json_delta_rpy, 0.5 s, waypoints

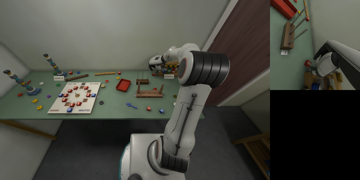R 742 -40 842, 27 -20 -94, 60 80 0, 19, tips 22 38 176, 22 95 178, 9 62 105, -14 57 94, -30 55 84. Base. Head 0 50. Camera 19 156 1410, 64 0 -77, 0 -100 0

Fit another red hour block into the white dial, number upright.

{"arm": {"position": {"x": 1.3, "y": 1.4, "z": -33.9}, "rotation": {"roll": -0.1, "pitch": 0.0, "yaw": -0.1}, "thumb": {"thumb_x": 0.1, "thumb_y": -0.1, "thumb_z": 0.0}, "index": {"index_x": -0.9, "index_y": -0.3, "index_z": -0.2}, "middle": {"middle_x": -0.1, "middle_y": 0.4, "middle_z": 0.5}, "ring": {"ring_x": -0.1, "ring_y": 0.1, "ring_z": -0.5}, "little": {"little_x": 0.4, "little_y": 0.0, "little_z": 0.0}}, "base": {"forward": 0.0, "left": 0.2, "turn_left": 0.0}, "head": {"pan": 0.1, "tilt": 0.0}}
